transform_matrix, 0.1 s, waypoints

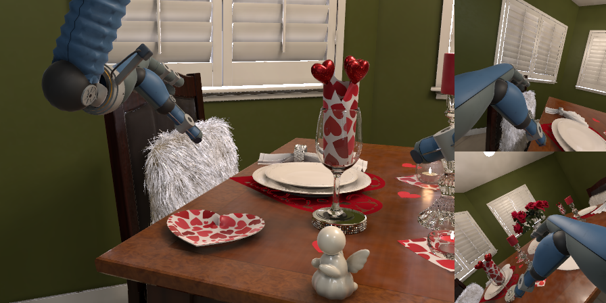R 750 -176 255, 15 94 -30, 96 -6 28, 154, tips 26 -17 196, 37 167 199, 7 168 200, -22 168 194. L 557 439 206, 78 29 -55, -1 -88 -47, 154, tips 26 17 196, 37 -167 198, 7 -168 200, -22 -169 194. Camera 276 -578 343, 34 91 -22, 94 -35 0
right matrix: -0.249 0.957 0.145 0.750 0.327 -0.058 0.943 -0.176 0.912 0.283 -0.298 0.255; gripper: 0.154; thumb: 0.026 -0.017 0.196; index: 0.037 0.167 0.199; middle: 0.007 0.168 0.200; ring: -0.022 0.168 0.194
left matrix: 0.622 -0.011 0.783 0.557 -0.378 -0.880 0.287 0.439 0.686 -0.474 -0.552 0.206; gripper: 0.154; thumb: 0.026 0.017 0.196; index: 0.037 -0.167 0.198; middle: 0.007 -0.168 0.200; ring: -0.022 -0.169 0.194

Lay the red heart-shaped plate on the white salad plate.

right matrix: -0.250 0.957 0.145 0.750 0.327 -0.057 0.943 -0.175 0.911 0.284 -0.299 0.255
left matrix: 0.601 -0.345 0.721 0.574 -0.698 -0.666 0.263 0.421 0.390 -0.661 -0.641 0.182
